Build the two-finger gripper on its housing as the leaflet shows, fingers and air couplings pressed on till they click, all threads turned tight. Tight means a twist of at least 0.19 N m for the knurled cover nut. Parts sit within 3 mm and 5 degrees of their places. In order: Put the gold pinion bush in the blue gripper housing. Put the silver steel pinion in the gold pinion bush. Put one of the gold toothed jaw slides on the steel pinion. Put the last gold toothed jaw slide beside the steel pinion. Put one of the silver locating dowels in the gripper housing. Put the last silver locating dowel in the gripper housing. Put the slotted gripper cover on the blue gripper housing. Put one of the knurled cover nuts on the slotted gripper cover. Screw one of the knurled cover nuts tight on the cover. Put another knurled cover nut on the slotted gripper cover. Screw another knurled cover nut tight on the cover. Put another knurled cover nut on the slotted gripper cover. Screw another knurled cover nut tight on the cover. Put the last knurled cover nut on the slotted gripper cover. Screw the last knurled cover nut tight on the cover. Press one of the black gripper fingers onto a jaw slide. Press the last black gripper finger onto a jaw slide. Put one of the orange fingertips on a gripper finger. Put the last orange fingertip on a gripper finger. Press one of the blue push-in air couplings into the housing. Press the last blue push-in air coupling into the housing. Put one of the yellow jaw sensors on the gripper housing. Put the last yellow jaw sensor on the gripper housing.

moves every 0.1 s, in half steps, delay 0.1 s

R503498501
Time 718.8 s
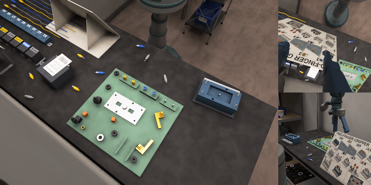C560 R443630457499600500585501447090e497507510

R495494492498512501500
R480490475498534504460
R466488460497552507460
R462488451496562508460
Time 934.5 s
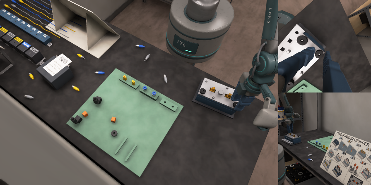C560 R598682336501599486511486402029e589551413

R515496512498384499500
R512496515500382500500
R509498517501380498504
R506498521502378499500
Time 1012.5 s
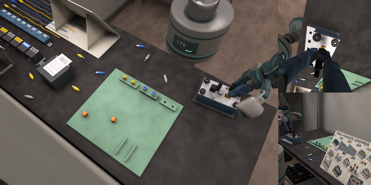C560 R592676350475596511455498411021e594551413

R496498505
hold
hold
hold
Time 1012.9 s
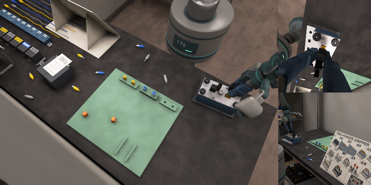C560 R592676350475596511455498411021e594551413

R498498501
R496500502
R495502503
R495504503502502499500
R496504502
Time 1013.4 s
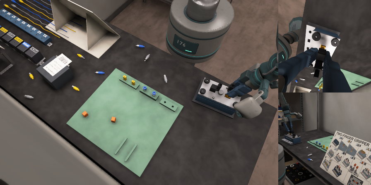C560 R591676350475596511455498411021e594551413

R496506502
R499506503
R499508503
R499508503
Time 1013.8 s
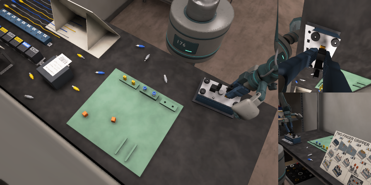C560 R591678350475596512454499411021e593552412

R499510503
R499508503
R499508503
R499506503
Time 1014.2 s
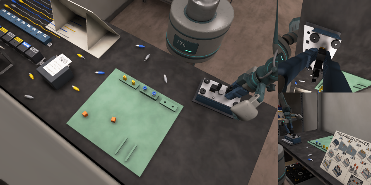C560 R591680350475596512454499411021e594553410

hold
hold
hold
R499500503
R500504504
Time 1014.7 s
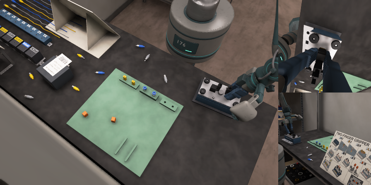C560 R591681350475596512454499411021e594554410

R498506505
R498508505
R498510505500500500500
R497514506
R497516506
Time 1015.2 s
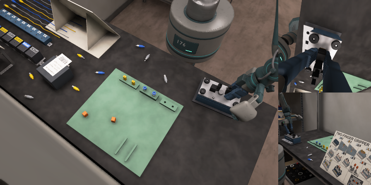C560 R591682350475596512454499411021e594554410

R497518506
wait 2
R498510505
R499502503
R499496503
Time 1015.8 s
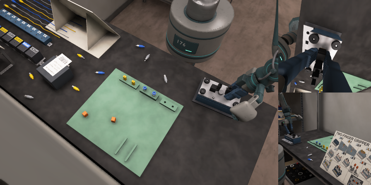C560 R591682350475596512454499411021e594554409

R501492502
hold
R499492503
hold
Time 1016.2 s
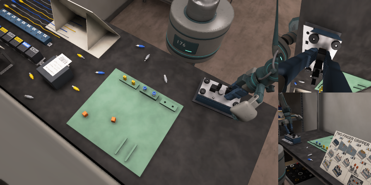C560 R591682350475596512454499411021e594554410

hold
R499494503
R499498503500500500510
R499498503500500500505
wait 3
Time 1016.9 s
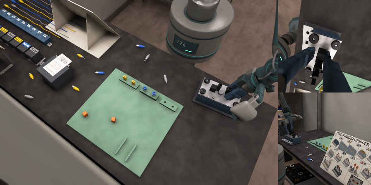C560 R591682350475596512454499411026e594554410

R500496500
R498492501
R498474501
R499448503
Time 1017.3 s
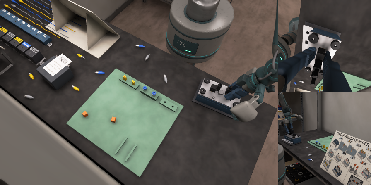C560 R591681349475596512454499411026e594554410

R499418503
R494402501500498500500
R461414498501488497500
R421438496502478495500
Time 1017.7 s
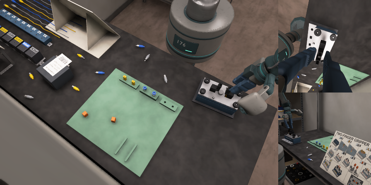C560 R590665349475596511455499411026e592548417

R387474492504472494500
R373500492503472492500
R370516490502470493500
R371518491500470494500
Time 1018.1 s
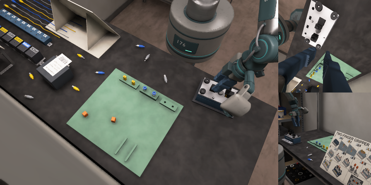C560 R567661347479597509473503404026e583545420

R371520492501470496500
R371520492501470496500
R370520491500470496500
R369518490498470496500
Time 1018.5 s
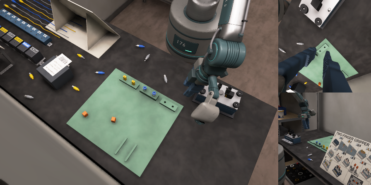C560 R541665345481598506495505400026e570547418

R370520491498470496500
R370520490500468496500
R370520489500468496500
R370520490498470498500
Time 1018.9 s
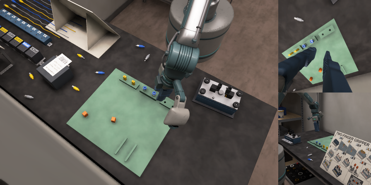C560 R514670343485599503517505402026e557552415

R371520490497470497500
R371520492497470497500
R370520491499470497500
R371520489499468497500
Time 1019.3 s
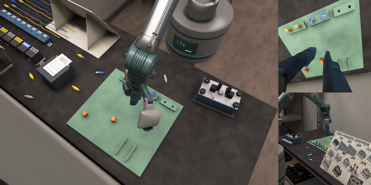C560 R488674341488599499538504408026e542561412

R373520490498468499500
R371518490496470498500
R372520490497470498500
R375524488496470499500
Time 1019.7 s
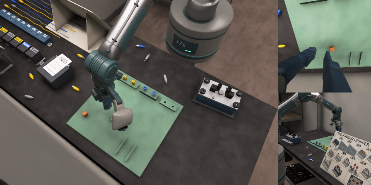C560 R461678339491599496557502418026e527575409

R390532490497472500500
R407540493497474500500
R443546497497482500500
R476546499499490501500
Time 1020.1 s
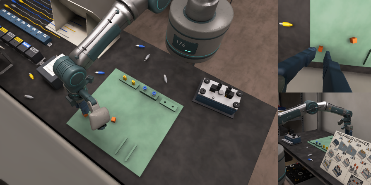C560 R439686337494600493572500431026e512599407

R497526497
hold
R504498502499500501500
hold
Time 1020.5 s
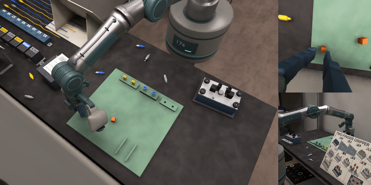C560 R437691337493599493574500433026e509607406

hold
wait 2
R506496500
R508496500
hold
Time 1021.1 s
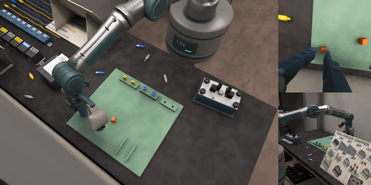C560 R437691337493599492574500433026e509606406

hold
hold
R504504504501504501500
R507512507500508503500
R507520505
